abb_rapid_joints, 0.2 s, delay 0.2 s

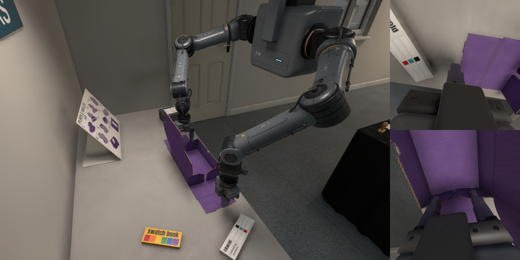R joints 75 25 -113 86 -53 -9 60, 460 -118 86, 1 11 -99, 100 -2 1, 69. L joints 75 38 -120 80 -49 -5 132, 469 291 48, 0 0 -100, -3 -100 0, 0. Torso joints 549. Base. Camera 833 718 760, -38 -74 -55, -89 45 2
T_ROB_R: MoveAbsJ [75.0,25.4,-113.3,85.9,-53.4,-9.0,60.5], vmax, fine, tool0;
T_ROB_R: g_MoveTo 69.3;
T_ROB_L: MoveAbsJ [74.7,38.0,-120.2,80.0,-49.1,-5.4,131.8], vmax, fine, tool0;
T_ROB_L: g_MoveTo 0.0;
Set_torso [548.9];
Set_base [0.0,0.0,0.0];

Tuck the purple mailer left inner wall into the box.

T_ROB_R: MoveAbsJ [74.3,24.9,-113.6,84.5,-53.2,-8.2,60.0], vmax, fine, tool0;
T_ROB_R: g_MoveTo 70.0;
T_ROB_L: MoveAbsJ [74.7,38.2,-120.3,79.9,-48.9,-5.4,131.3], vmax, fine, tool0;
Set_base [0.0,-0.1,0.0];
